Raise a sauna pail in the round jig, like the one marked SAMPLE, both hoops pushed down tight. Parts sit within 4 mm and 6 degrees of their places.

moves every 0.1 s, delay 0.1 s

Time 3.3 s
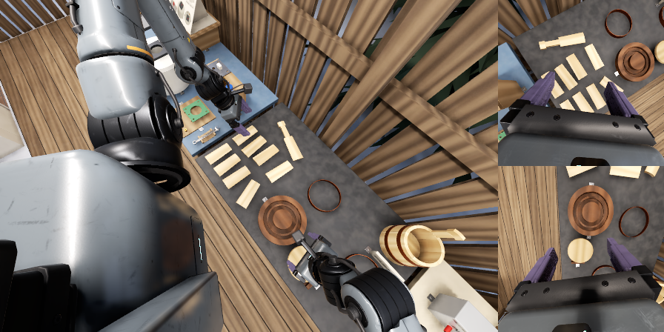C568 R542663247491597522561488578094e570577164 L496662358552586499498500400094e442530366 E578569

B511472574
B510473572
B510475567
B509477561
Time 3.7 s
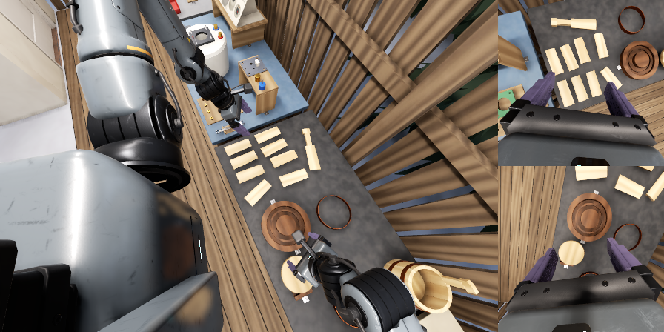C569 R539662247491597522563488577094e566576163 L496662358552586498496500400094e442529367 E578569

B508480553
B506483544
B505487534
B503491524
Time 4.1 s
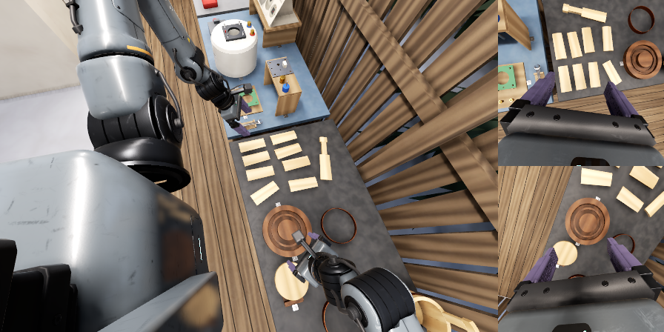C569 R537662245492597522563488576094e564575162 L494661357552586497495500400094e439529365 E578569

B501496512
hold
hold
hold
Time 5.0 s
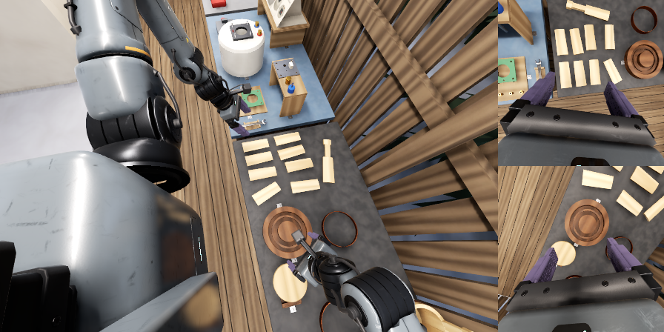C569 R537662245492597523564488576094e564575162 L495661357552586497495500400094e438529365 E577569

E399496
E373495
E356495
E349495
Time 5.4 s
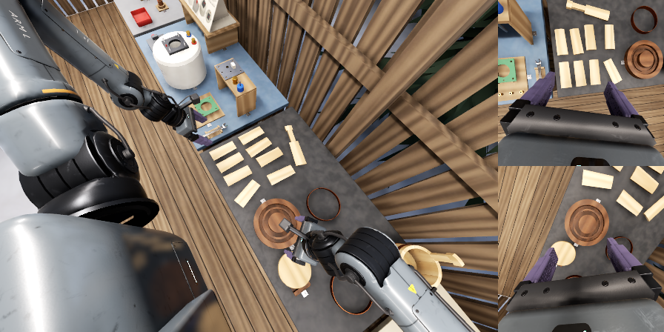C568 R537664257485597519535488593094e590577188 L460663350550586514528500404094e404531338 E555568

E351495
E364495
E386496
E415497
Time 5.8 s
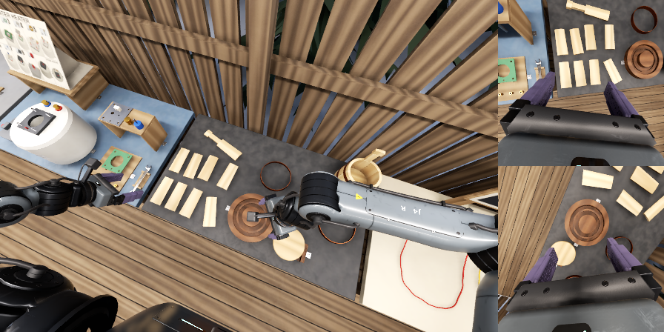C567 R516664273477597506472488595094e600578251 L399664300531586541580500440094e361532257 E517567

E449498
hold
hold
hold
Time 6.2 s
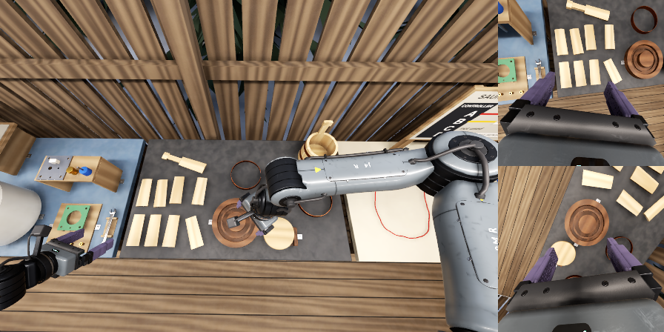C566 R499663277476597497439488578094e586577287 L380663259514586550597500474094e361531205 E501566

hold
hold
hold
R502501500500500500472 L507502500500501500472
R505503501 L517505500500502500500
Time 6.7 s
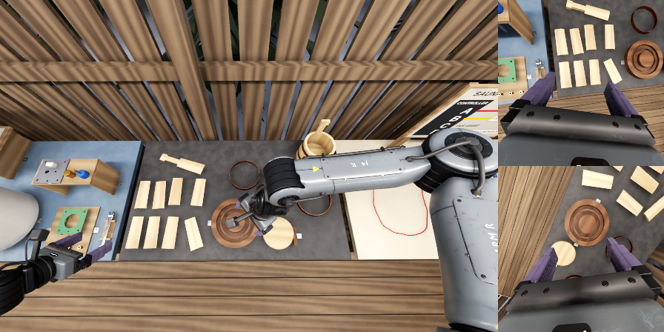C566 R498663277476597496438488577094e585577288 L380663257513586550597500475094e361531203 E500566

R509506502 L531509499499504501500
R512508503499500499500 L543512499498505501500
R516511503 L552515498498506501500
R519513504500499499500 L557516498498507501500
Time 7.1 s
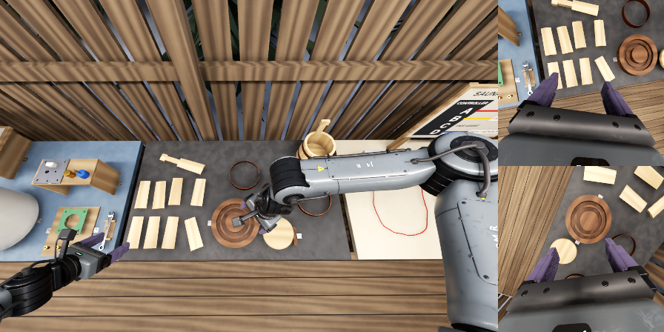C566 R503666278477597495438489578080e588578287 L396667257515587548595501469074e359537204 E500566

R523516504499499498500 L559517498498508501500
R525518505499499498500 L559517499498508501500
R527518506 L560516499498508501500
R528519506499500498500 L559516498498507501500
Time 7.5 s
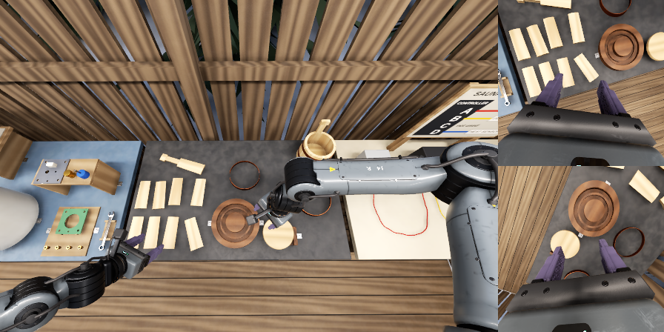C566 R513674280479598494436491577066e595581284 L422675257519588543591501458066e354559206 E500566

R527519505499500498500 L559517498498507501500
R527519505499499498500 L559517499498508501500
R528519506499499498500 L560516499499508501500
R527518506 L559516499499507501500
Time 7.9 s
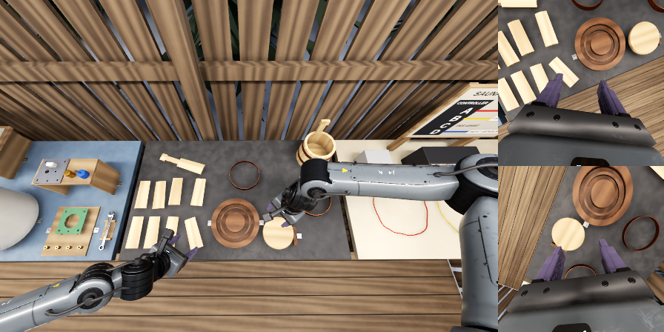C566 R525682283483598492435494576066e603583279 L449683257522590538585501447066e357592208 E500566

R527518505499500498500 L559517498498507501500e538563516
R528519506 L559517498498508501500e543557518
R527519506499499498500 L559516499498508501500
R526518505 L559517497497507501500
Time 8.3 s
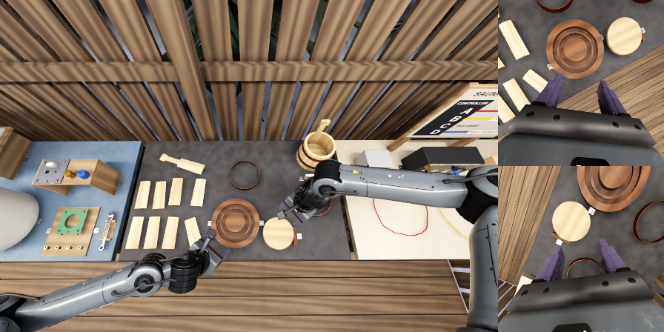C566 R538691286485598491435497576066e609585275 L475690257525591534578502438066e374621214 E500566

R523516506500499499500 L559517498498507501500
R521514504500499499500 L558516497498508501500
R517511503500500499500 L553514498498507501500e549525509
R513509503500500499500 L546513498498506500500e542518507
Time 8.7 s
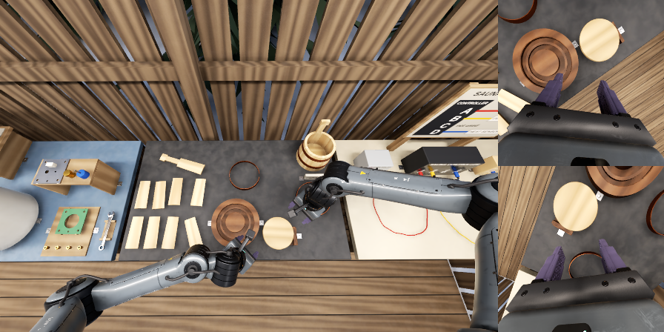C566 R548698288487599490434499575066e613587272 L501697257527592528570501429066e398640221 E500566

R508506502 L532509499499504500500e529511506
R505503501 L518505500500502500500
R502501500 L509502499500501500500
R501501500 L504501500
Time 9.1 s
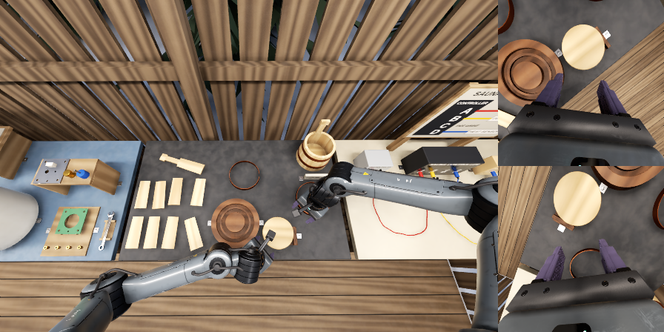C566 R551700289488599490434499575066e614587271 L514701257528593525566500425066e412645224 E500566

hold
R500500500499500499500
hold
R499500501500500500500
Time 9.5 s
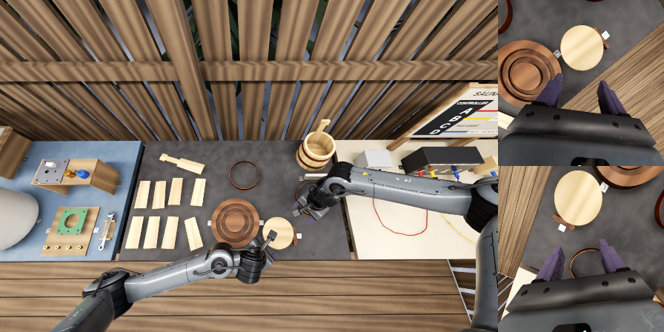C566 R551700289489599489434500575066e614587271 L515701257528593525566500425066e413645225 E500566

L500501500
R500505500e500503501 L500505500e501506498
R500513500e500511501 L500513500e501514498
R500520500e500519500 L500520499e500519500
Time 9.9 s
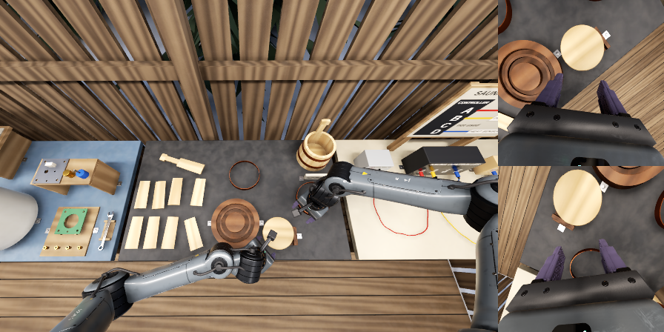C566 R552703286488599490435500576066e614589268 L515704255528593525565500424066e412647224 E500566

R500524500e499522500 L500523500e500520503
R500523500e499521500 L500523500e500520502
R500518500e501519500 L500519500e500521498
R500510500e502512499 L500511500e501517496
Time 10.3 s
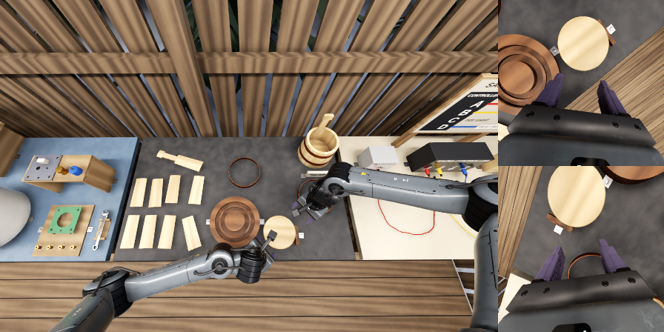C565 R548701291488599490435500576066e609586273 L511702259528593525565500424066e408644229 E500566

R500503500 Le501507498
hold
hold
hold
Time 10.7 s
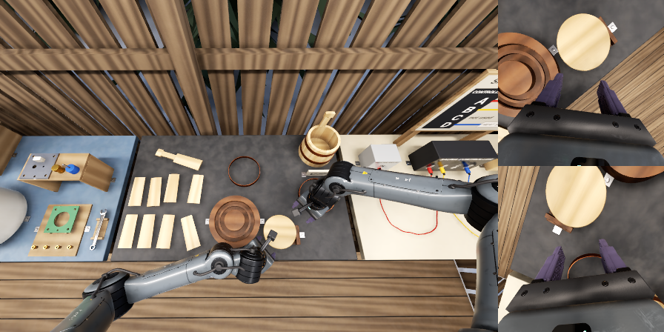C565 R554700287488599490436500576066e616586269 L517701256528593524565500424066e414645226 E500566

hold
R499505500 L501505500
R497511500500499500500 L501511501500499500500
R494519500500497500500 L502519501500497500500
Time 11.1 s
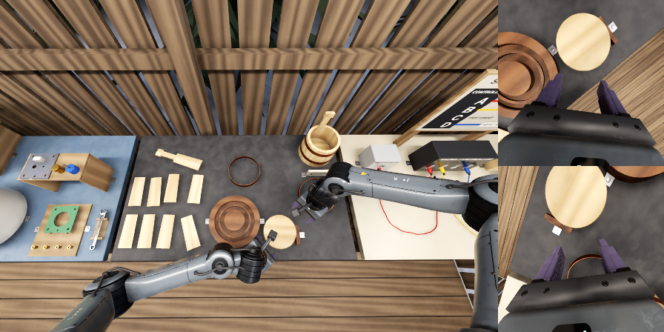C565 R554702287488599490435500576066e615587269 L518702256528593524565500424066e414645227 E500566

R492525499500496500500 L504526502500496500500
R492530498500496500500 L504530502499496500500
R492530499501496500500 L504529501499496500500
R494525499501497500500 L503525501
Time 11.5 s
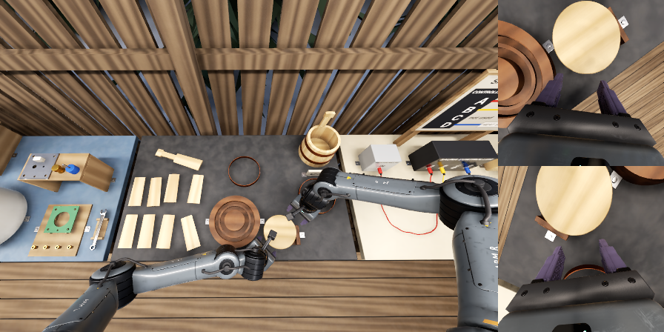C565 R551713287489599489431501572066e609594271 L519714257527593525569500428066e416644232 E500566

R496519498 L503519503500499499500
R496513497 L504512504
R496507496 L504507503
R496503495 L505503504
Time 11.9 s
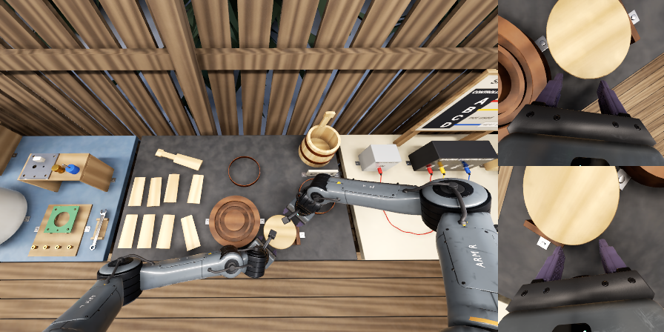C565 R549721286489599489430500571066e605599272 L521722258527593526570499429066e420644234 E500566

R495501496 L505501505
R496500496 L504500504
R495501495499499501500 L504499505
R495501495 L504499505
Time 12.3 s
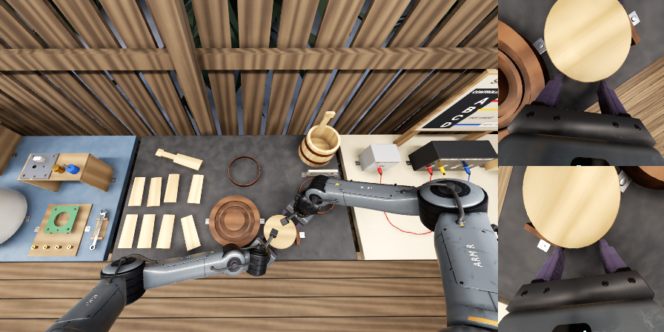C565 R548721285490599490430500571066e604600272 L522722259526593525570499429066e422644235 E500566

R495500495
R495499495 L504497505
R495496495 L504494505
R495489495 L504487505
R495483495 L504481505
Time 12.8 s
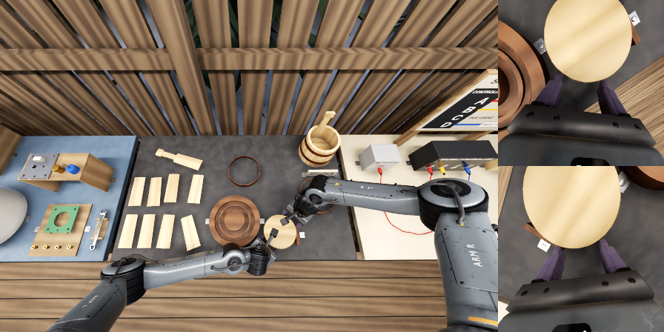C565 R548720285490599490430500571066e604599272 L522722259526593525570499429066e422645234 E500566

R493479495498501502500 L502477506502501499500e496500496
R492478495498502502500 L499476507501502499500e493500494
R488483494498504502500 L494480508501504498500e489498496
R484488495499507502500 L488486512501507498500
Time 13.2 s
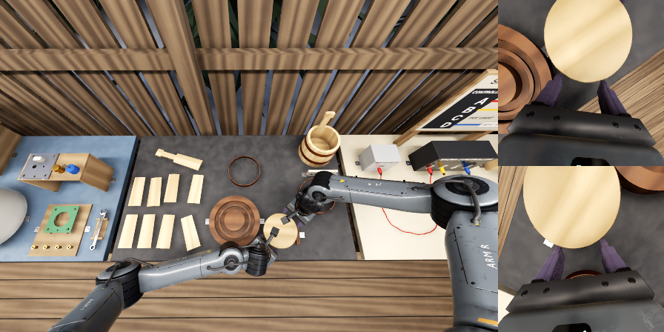C565 R547712285490599490431500572067e607595272 L520713259526594524569500428067e419645232 E500566

R481494495499509502500 L484492513501509498500
R480498494498510502500 L483495513501510498500
R479499495498510502500 L482496514501510498500
R478499495498510502500 L482497514501510498500
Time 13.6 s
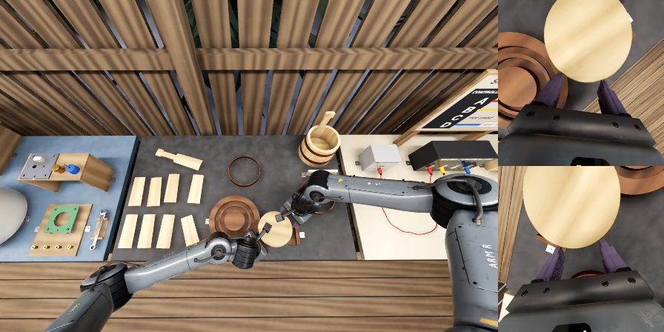C565 R542709285489599492441500581067e606595272 L512710263529593520559499419067e412643230 E500566

R478499495498510502500 L482497514501510498500
R478499495499510502500 L483496513501510498500
R478499495499510502500 L483496513501510498500
R477499495499510502500 L484497513501510498500e486491505
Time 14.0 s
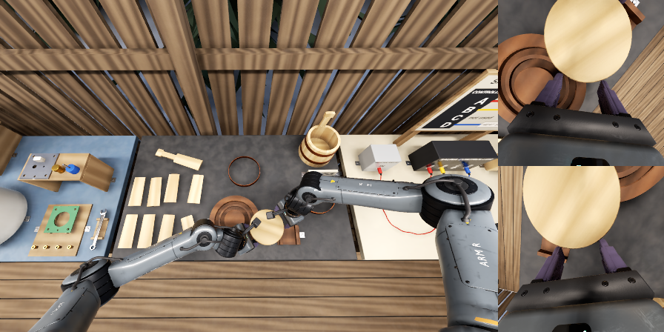C565 R535709284488599494455500589067e603598273 L502710267532593515545499411067e405639233 E500566

R476498496499510502500 L484498514501510498500
R476498496499510503500 L484497513501510498500
R476498496499510503500 L485497513501510498500
R476498496499510502500 L485497513501510498500
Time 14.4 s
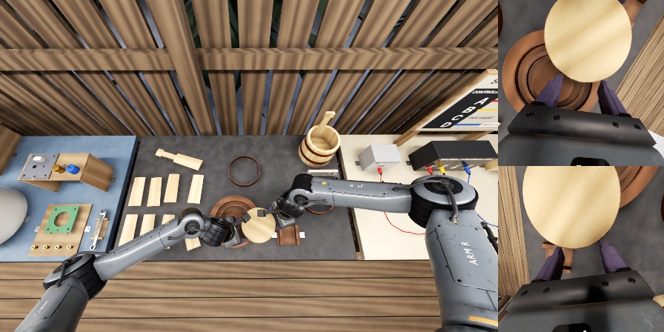C565 R528709283487599496470500595067e599601274 L493710272534593510530499405067e398634236 E500566

R476499496499510502500 L486497512501510498500
R475499497499511502500 L486497512501510498500
R475498497499511502500 L486498512501511498500
R474497497500510503500 L486498512500511498500
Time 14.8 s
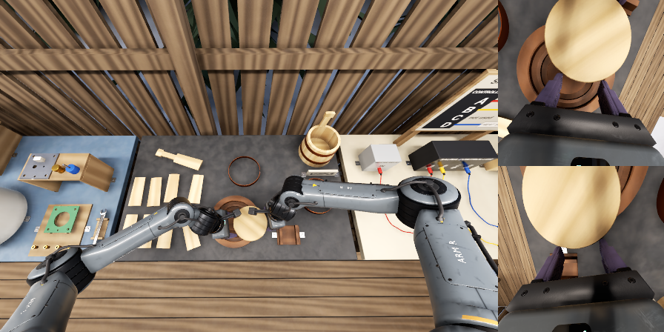C565 R520709282487599498486500599067e594604275 L484710277536593504514499401067e393629240 E500566

R474497497500510503500 L487498511500510498500
R474498497500510502500 L487498511501510498500
R474498498500510502500 L487498511501510498500
R475498498500510502500 L489499510500510498500
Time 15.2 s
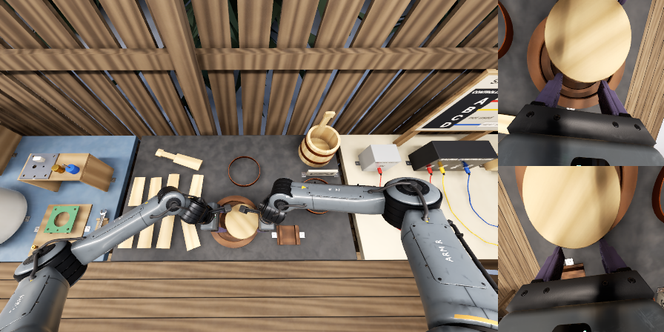C565 R512709281486599501502500600067e589608275 L475710282536593498498499400067e390625243 E500566

R478500499500509502500 L492501509500509498500
R481503499500507503500 L495503506500507498500
R485506499500504503500 L499506503500504498500
R490507500 L503508500
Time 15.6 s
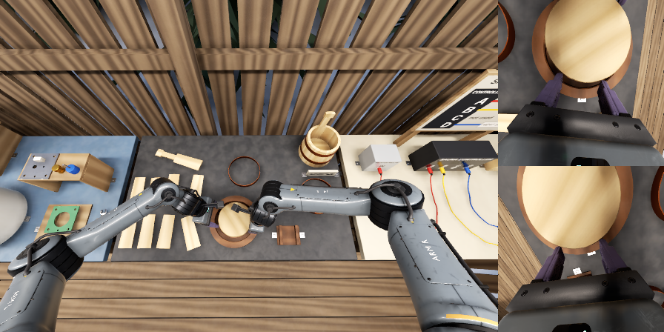C565 R505710280486599502516500599067e583611275 L468710286536593493484499401067e390622246 E500566

R492505501 L505506500
R493502501 L506504499
hold
R493499500
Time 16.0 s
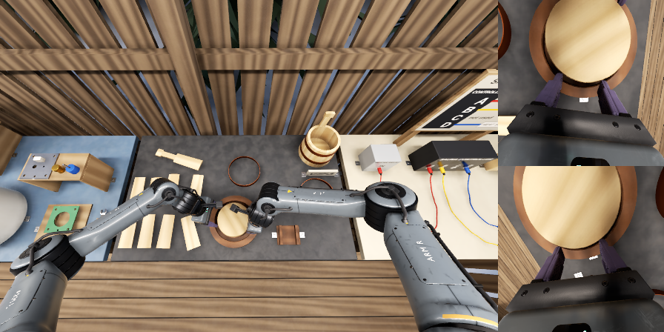C565 R504713280486599503517500599067e581612274 L467713286536593493483499401067e390623246 E500566

hold
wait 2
R494500501 L507501499
R494502501 L507504499
R494504501 L507506499
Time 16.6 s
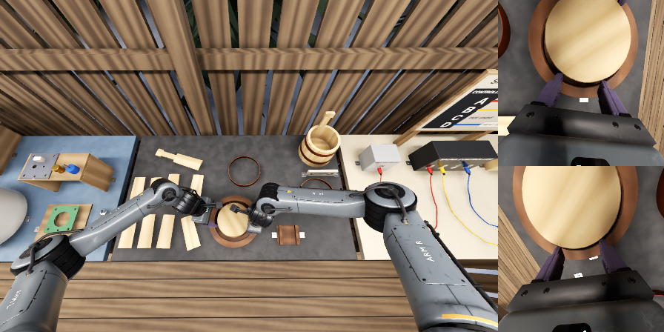C565 R504713280486599503517500599067e581613274 L467714286535593493483499401067e390623246 E500566

R494506501 L507507500
R494506501 L507506500500501498500
R495505501 L506505499
R496502501500500502500 L504503499
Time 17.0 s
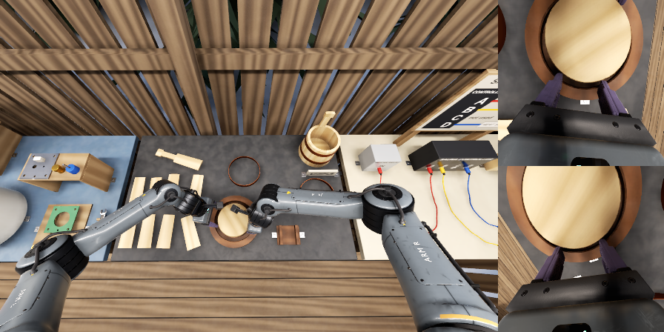C565 R504716280486599503517500599067e581614274 L468717287535593493483499402067e392624246 E500566

R498500500 L502502499
R501499500 L499501500
R504499499 L497500500
R504500499 L496500501
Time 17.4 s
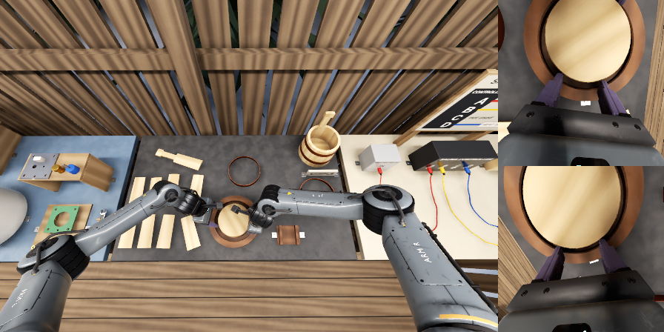C565 R504717280485599503517500598066e581614273 L467718287537593493482499402066e392624246 E500566

R503500500 L496499501
R502497500 L496495501
R501493500 L496490500500499500500
R501488500 L494485499501496500500
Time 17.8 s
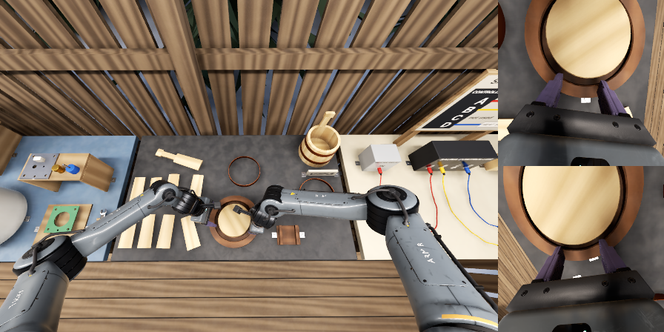C565 R506717280485599503517500599066e583614273 L466717287537593493482499402066e391623246 E500566

R501483500499501501470 L492483498502492499500
R500480501497503502500 L491487496503485497500
R499479501495506503500 L491492494504479496500e478497467
R497479502493509504500 L490497491504475496500
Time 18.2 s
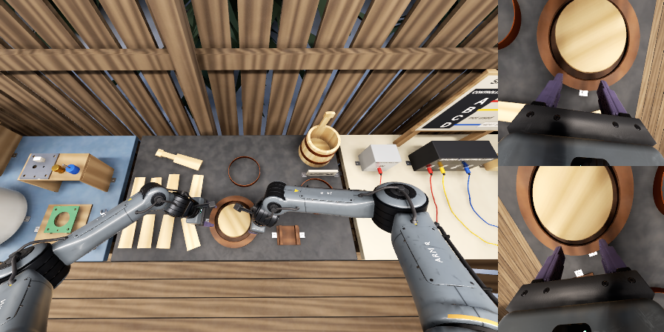C565 R506710280483599501519502598066e586611274 L463711286539592501496503400066e383620240 E500566

R495480503490511506500 L491500491505472496500
R492483505488513508500 L490501492506471496500
R491485505487515508500 L490501491507471495500
R491485505487515509500 L490501490507471495500
